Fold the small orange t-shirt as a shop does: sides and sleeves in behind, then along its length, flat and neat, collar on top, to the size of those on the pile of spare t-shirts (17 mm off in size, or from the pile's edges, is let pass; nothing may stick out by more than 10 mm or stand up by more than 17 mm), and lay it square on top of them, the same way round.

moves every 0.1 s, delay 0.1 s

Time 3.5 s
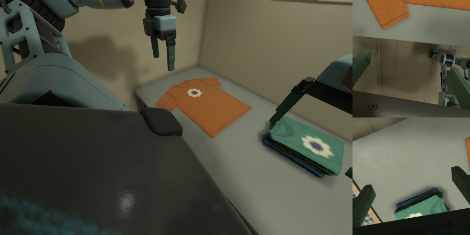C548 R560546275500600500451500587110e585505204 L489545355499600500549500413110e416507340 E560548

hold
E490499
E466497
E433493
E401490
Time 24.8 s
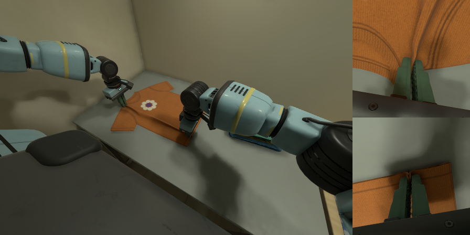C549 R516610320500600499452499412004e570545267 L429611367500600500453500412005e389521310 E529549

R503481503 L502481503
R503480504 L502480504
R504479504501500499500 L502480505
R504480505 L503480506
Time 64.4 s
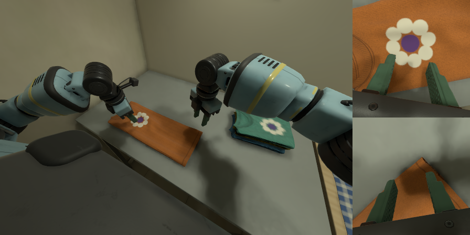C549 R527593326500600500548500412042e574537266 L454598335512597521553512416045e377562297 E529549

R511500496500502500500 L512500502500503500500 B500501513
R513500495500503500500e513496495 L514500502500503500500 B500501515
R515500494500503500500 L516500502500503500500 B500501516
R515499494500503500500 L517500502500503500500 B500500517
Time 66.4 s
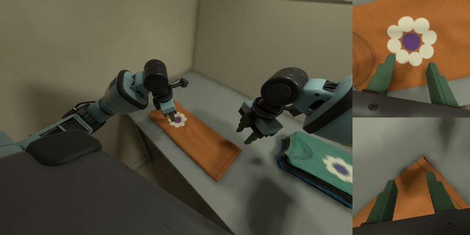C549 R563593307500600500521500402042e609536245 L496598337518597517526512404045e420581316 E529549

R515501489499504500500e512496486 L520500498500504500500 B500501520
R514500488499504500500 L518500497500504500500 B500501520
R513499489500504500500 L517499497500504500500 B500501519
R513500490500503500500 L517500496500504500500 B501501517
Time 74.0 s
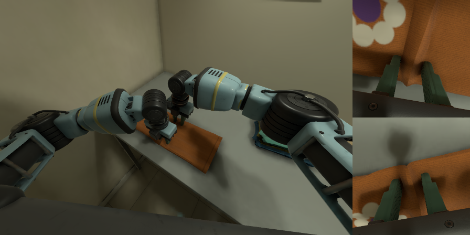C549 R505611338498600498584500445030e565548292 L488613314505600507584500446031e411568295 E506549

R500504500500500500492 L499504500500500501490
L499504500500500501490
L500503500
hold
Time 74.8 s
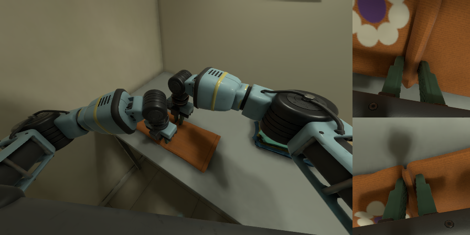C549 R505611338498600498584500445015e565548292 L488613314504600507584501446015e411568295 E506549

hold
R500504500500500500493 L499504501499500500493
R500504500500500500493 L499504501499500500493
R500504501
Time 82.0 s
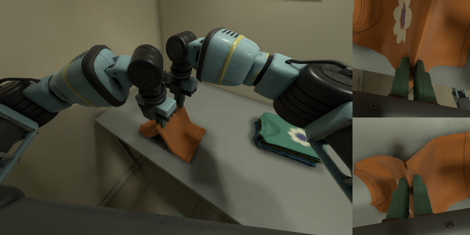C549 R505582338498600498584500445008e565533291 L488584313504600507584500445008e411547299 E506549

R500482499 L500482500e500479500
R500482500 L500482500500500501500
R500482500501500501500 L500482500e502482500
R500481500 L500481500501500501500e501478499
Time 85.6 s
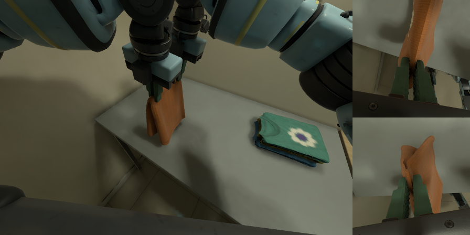C549 R501553340483598506585518451008e567519289 L486554314488598516585518451008e416510295 E506549

R488497505504495506500 L493497503503495506500
R489497505504495506500 L494497503504495506500e506490497
R488497505503495507500 L493497502504495507500e507486495
R489497505503496507500 L493497501503495507500e507486495
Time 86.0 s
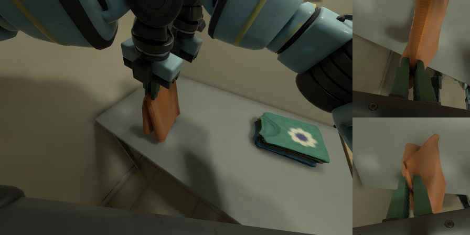C549 R496551342474596509587528459008e567521289 L483553315478596520587528459008e418506294 E506549

R489497505503495507500 L494496502503495507500e507487495
R489497505503495507500 L494496503503495507500e508490496
R489498504503495507500 L493497503502495507500
R488497504503495507500 L493497502502495507500
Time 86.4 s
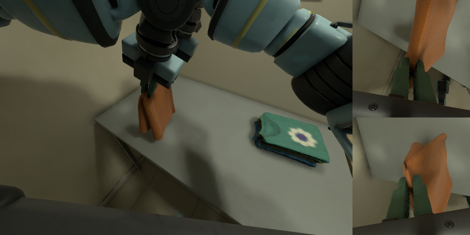C549 R491550344463592511586539467008e567523290 L480551316467592522586539467008e422500292 E506549

R488497505503495507500 L494497502503495507500
R488497505502495507500 L494497503503495507500e508492497
R489496505502495507500 L493497503502495507500e508490496
R488497504502495507500 L494497502502495507500e509490495
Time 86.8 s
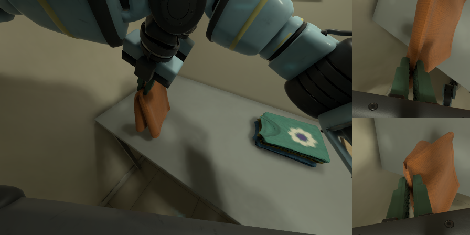C549 R487549346454588511584547474008e565525290 L477550317457588522584548474008e425498291 E506549

R488498504502495507500 L494497502502495507500e510491495
R489497504502495507500 L494497503502494507500e509493497
R489496505502495507500 L493497503502494507500e509495498
R488497504502495507500 L494497503501495507500e509496498
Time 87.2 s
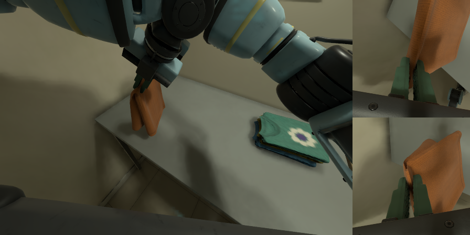C549 R481548348443582509580558483008e563528291 L474549319445581520580558483008e429495290 E506549

R488499504502495507500 L494497503501495507500e510494496
R489496504502496508500 L494497503501495507500e511492495
R489497504501496508500 L494497503501495507500e511493496
R489497504501495507500 L494497503501495507500e510496498
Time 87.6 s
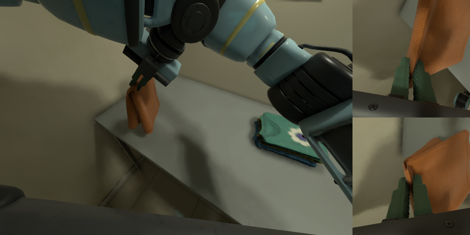C549 R476546350434575507574566490008e561530291 L471548320435575517574566490008e434492288 E506549

R488497504501495506500 L494498503501496507500e508499499
R490498503500496505500 L495498502501496506500e508498498
R492498502500497505500 L496497502501497504500e508495496
R495498502501498504500 L497498501500497503500e506495496
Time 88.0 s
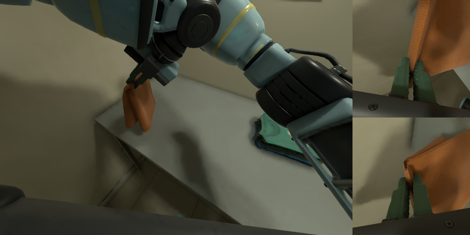C549 R471545351427569502568573495008e555532291 L469547321428568513568573495008e438491287 E506549

R497499502501498503500 L498499501500498503500
R498500501
hold
hold
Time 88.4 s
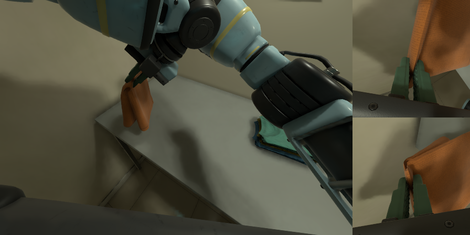C549 R470545352425566501566575497008e553532291 L468546322425566512566575497008e440490286 E506549

hold
hold
hold
hold
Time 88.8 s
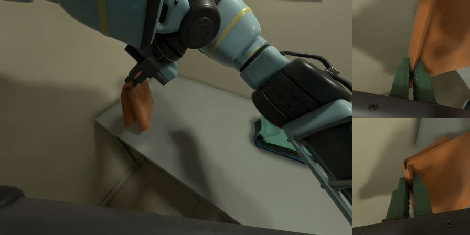C549 R470545352425566501566575497008e553532291 L468546322425566512566575497008e440490286 E506549

hold
hold
hold
hold
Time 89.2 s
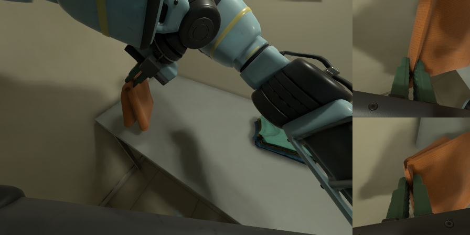C549 R470545352425566501566575497008e553532291 L468546322426566512566575497008e440490286 E506549

hold
hold
hold
B500498498
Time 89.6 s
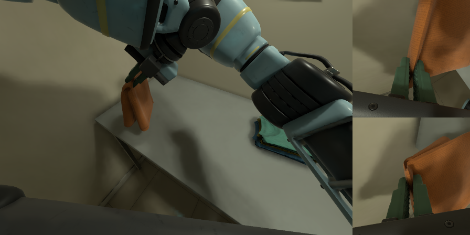C549 R470545352425566501566575497008e553532291 L468546322426566512566575497008e440490286 E506549

B502492491
B504483481
L503500500 B506477474
B506476474
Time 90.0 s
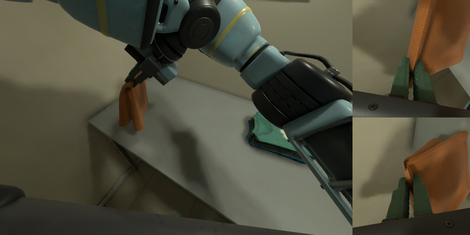C549 R470545352425566501566575497008e554532291 L468546322426566512566575497008e441490287 E506549

B505480479
B502489487
hold
B500500499
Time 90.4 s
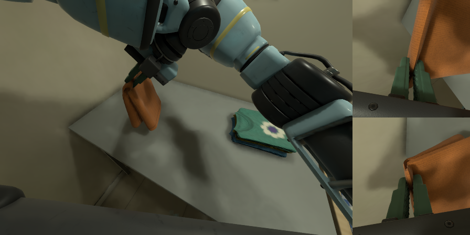C549 R470545352425566501566575497008e552532291 L468546321425565512566575497008e439490286 E506549

B500499499
B501498497
B501496496
B501495495
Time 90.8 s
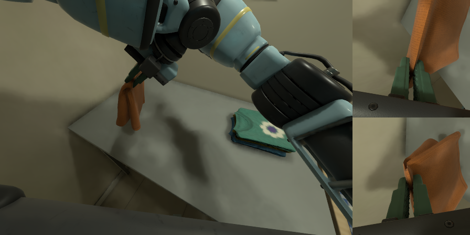C549 R470545352425566501566575497008e553532291 L468546321425566512566575497008e439490286 E506549

B501494494
B502494493
B502493493
B502493492
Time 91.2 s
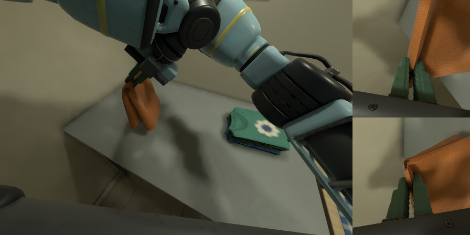C549 R470545352425566501566575497008e553532291 L468546321426566512566575497008e439490286 E506549

B502492491
B502492490
B502491490
B502490490
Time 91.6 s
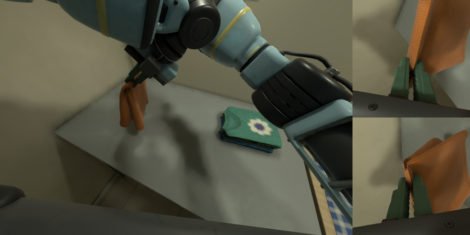C549 R470545352425566501566575497008e552532291 L468546321426566512566575497008e439490286 E506549

B502490489
B503490489
B503490488
B503490488
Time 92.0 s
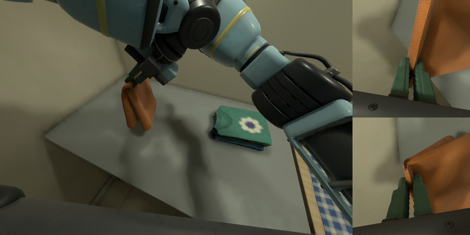C549 R470545352425566501566575497008e552532291 L468546322426566512566575497008e439490286 E506549

B502490488
B502489489
B502489489
B503490489
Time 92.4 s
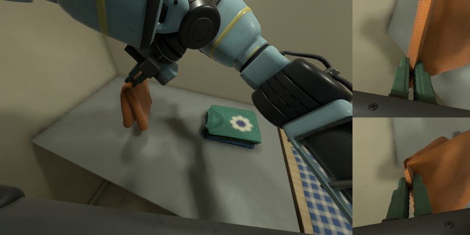C549 R470545352425566501566575497008e552532291 L468546322426566512566575497008e439490286 E506549

B503491489
B502491489
B502491490
B502491491
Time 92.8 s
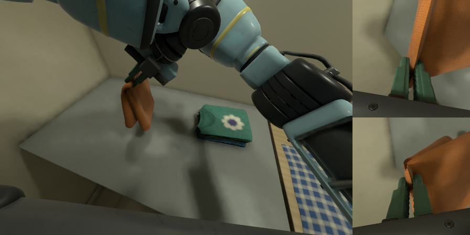C549 R470545352425566501566575497008e553532291 L468546321426566512566575497008e439490286 E506549

B502492491
B502493492
B502494493
B501494493
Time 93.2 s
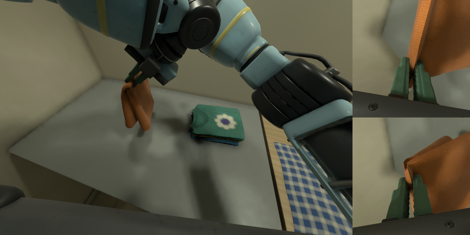C549 R470545352425566501566575497008e553532291 L468546321425566512566575497008e440490286 E506549

B501495494
B501496495
B501497497
B501498498
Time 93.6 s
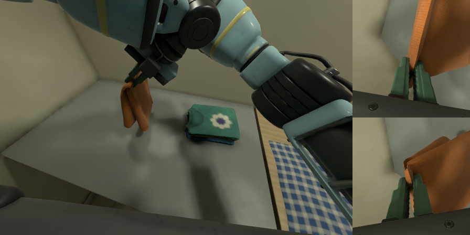C549 R470545352425566501566575497008e553532291 L468546321425566512566575497008e440490286 E506549

B500498498
hold
hold
hold
